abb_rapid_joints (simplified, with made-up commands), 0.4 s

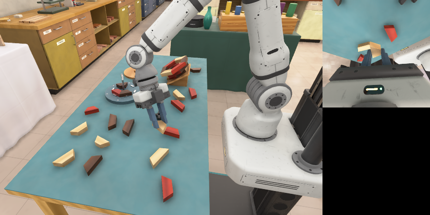R joints -12 17 119 22 62 37, 411 150 92, -34 27 -90, -63 -78 0, 27. Torso joints 434. Base. Camera 313 629 513, 16 -79 -59, -98 -19 0
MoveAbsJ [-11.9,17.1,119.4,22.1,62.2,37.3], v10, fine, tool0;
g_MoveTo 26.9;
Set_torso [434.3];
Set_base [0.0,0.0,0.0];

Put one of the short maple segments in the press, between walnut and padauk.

MoveAbsJ [-4.4,23.0,105.2,22.2,68.4,44.7], v300, fine, tool0;
g_MoveTo 0.8;
